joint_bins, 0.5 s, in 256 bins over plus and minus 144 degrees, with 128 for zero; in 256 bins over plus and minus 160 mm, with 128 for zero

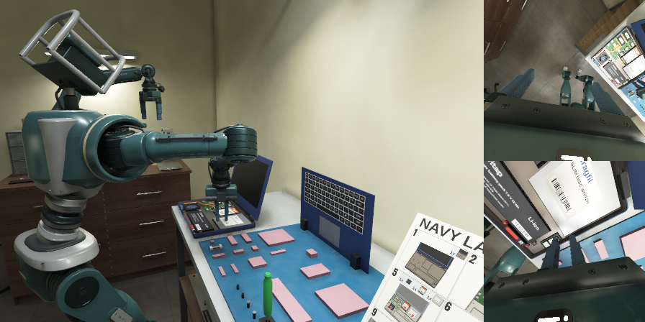R joints 99 61 -119 118 -97 69 14, 386 -267 63, 1 1 -100, 68 -74 0, 20. L joints 142 37 -124 80 -52 99 -146, 472 249 406, 0 0 -100, 0 -100 0, 110. Torso joints 407. Base. Camera -335 -930 490, 77 60 -21, 62 -79 -1

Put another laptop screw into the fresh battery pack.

129 154 127 136 122 132 120 47 128 128 128 128 128 128 128 255 128 128 128 128
